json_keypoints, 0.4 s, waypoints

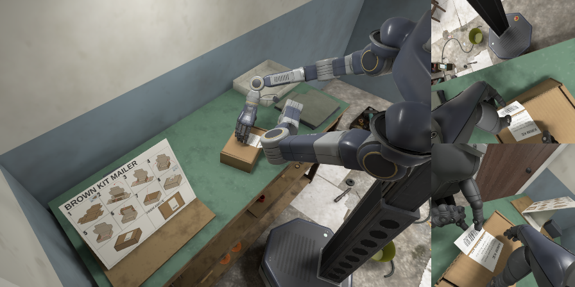R 484 -200 935, 0 0 -100, 5 100 0, 96, tips 15 -13 123, 21 106 124, 4 107 125, -12 107 121, -28 104 102. L 386 -182 935, 73 -11 -68, 68 5 73, 10, tips 15 -29 124, 15 -64 126, 7 -44 74, -10 -40 66, -21 -39 59. Base. Camera 294 686 1840, 26 -62 -74, -93 -37 -1
{"right": {"points": [483.5, -199.6, 1054.6, 480.6, -257.9, 934.8, 486.6, -142.1, 934.4], "thumb": [15.3, -12.8, 122.6], "index": [20.9, 106.2, 123.6], "middle": [4.3, 106.5, 125.2], "ring": [-12.3, 107.1, 121.3], "little": [-27.7, 104.5, 102.1]}, "left": {"points": [298.5, -168.9, 1016.5, 396.1, -181.2, 946.1, 375.8, -182.8, 924.5], "thumb": [15.2, -29.4, 124.4], "index": [15.0, -64.2, 125.5], "middle": [6.7, -43.9, 73.8], "ring": [-9.8, -40.2, 65.7], "little": [-21.2, -39.3, 59.1]}, "base": [0.0, 0.0, 0.000]}

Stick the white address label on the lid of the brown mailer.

{"right": {"points": [480.9, -200.8, 1044.5, 477.9, -259.1, 924.7, 483.8, -143.3, 924.3], "thumb": [15.4, -12.4, 122.6], "index": [20.8, 106.2, 123.9], "middle": [4.5, 106.8, 125.2], "ring": [-12.2, 106.6, 121.2], "little": [-27.5, 103.7, 102.5]}, "left": {"points": [298.6, -168.9, 1016.4, 396.3, -181.2, 946.2, 375.6, -182.8, 924.2], "thumb": [15.3, -29.2, 124.6], "index": [14.9, -64.0, 125.5], "middle": [6.7, -43.8, 73.8], "ring": [-9.9, -40.2, 65.6], "little": [-21.0, -39.3, 59.2]}, "base": [0.0, 0.1, 0.000]}
